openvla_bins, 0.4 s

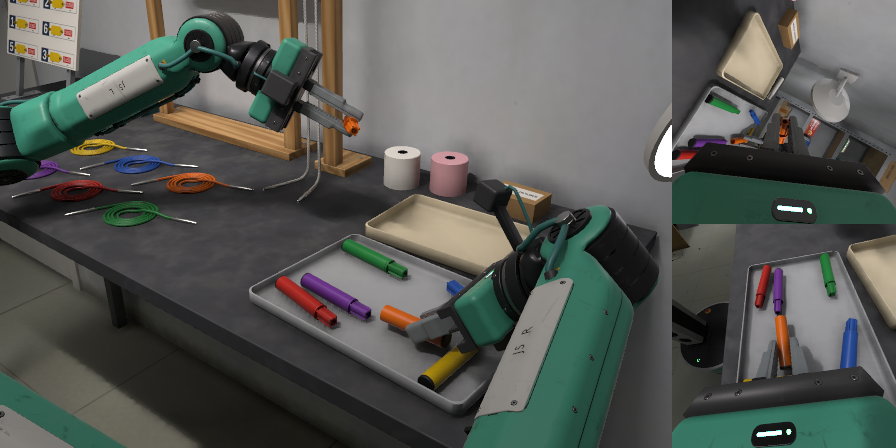R 96 107 689, -58 37 73, 64 -35 69, 18. L 18 -134 848, 87 50 -1, 46 -82 -34, 12. Camera 435, -1 -89 -45

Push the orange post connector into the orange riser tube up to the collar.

119 84 126 116 148 162 0 128 128 128 128 128 128 0
